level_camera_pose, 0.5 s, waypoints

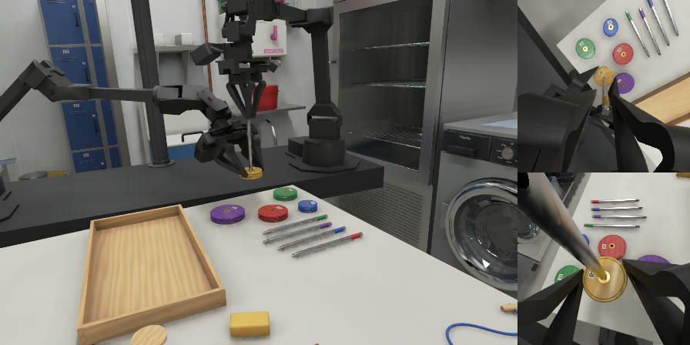R -26 215 724, 51 71 -49, -67 -3 -74, 47. L -26 95 729, 1 100 -3, -41 -2 -91, 20. Camera 294, -1 29 96, 100 5 0
R493554431551571451433497426047 L494524432501600497459498409020

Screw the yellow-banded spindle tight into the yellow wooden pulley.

R493554431551571451433498426042 L494523432501600498564498423020
